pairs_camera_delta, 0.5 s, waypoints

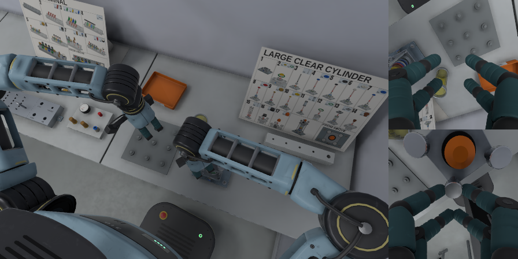R 7 100 684, 4 38 93, 54 77 -34, 17, tips 18 -16 130, 19 17 131, -19 7 128, -19 -6 128. L -141 -10 686, 5 37 93, -68 -67 31, 29, tips 18 23 131, 19 -23 131, -19 -23 131, -19 23 131. Base. Camera 886, -5 -38 -93

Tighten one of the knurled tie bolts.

R: position x=-2 y=-5 z=+2 rotation rx=+0.7 ry=+7.1 rz=+17.4 grip=-16 thumb thumb_x=+0 thumb_y=+29 thumb_z=-17 index index_x=+0 index_y=-43 index_z=-31 middle middle_x=+0 middle_y=-34 middle_z=-27 ring ring_x=+0 ring_y=+33 ring_z=-27 | L: grip=+1 thumb thumb_x=+0 thumb_y=+0 thumb_z=+0 index index_x=+0 index_y=+0 index_z=+0 middle middle_x=+0 middle_y=+0 middle_z=+0 ring ring_x=+0 ring_y=+0 ring_z=+0 | base forward=+0 left=+0 turn_left=+0.0
